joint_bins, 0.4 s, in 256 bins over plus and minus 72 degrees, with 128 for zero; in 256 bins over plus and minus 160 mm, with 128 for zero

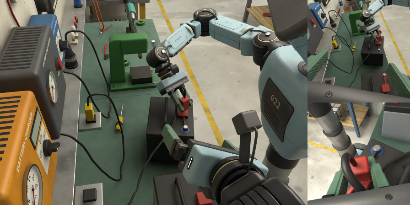R joints 73 71 -82 115 -49 77 -86, 299 -216 231, -39 65 -65, 86 52 0, 35. L joints 71 47 -19 99 123 -92 131, 404 204 546, 6 -91 -42, -92 11 -38, 110. Torso joints 434. Camera 533 503 920, -12 -73 -67, -99 16 0

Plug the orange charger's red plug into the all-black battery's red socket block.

134 122 121 123 129 136 120 2 129 128 128 128 128 128 128 255 126
